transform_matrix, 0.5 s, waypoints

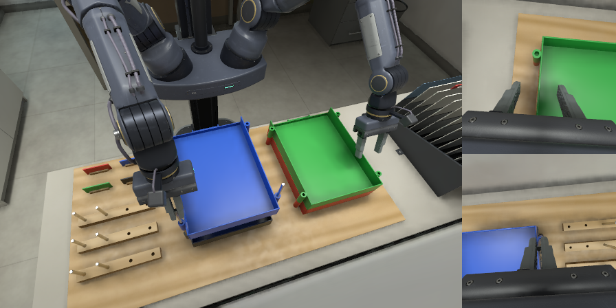R 672 -203 234, 34 0 -94, 0 -100 0, 6. L 600 393 127, 42 0 -91, 0 -100 0, 60. Base. Camera 861 -148 749, -50 17 -85, 28 96 3
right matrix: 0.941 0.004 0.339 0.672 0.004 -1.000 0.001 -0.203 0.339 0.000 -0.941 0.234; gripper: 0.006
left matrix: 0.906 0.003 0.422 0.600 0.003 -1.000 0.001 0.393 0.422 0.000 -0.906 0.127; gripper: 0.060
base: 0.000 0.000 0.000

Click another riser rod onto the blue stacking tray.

right matrix: 0.941 0.003 0.340 0.672 0.003 -1.000 0.001 -0.204 0.340 0.000 -0.941 0.233; gripper: 0.000
left matrix: 0.906 0.003 0.422 0.600 0.003 -1.000 0.001 0.393 0.422 0.000 -0.906 0.126
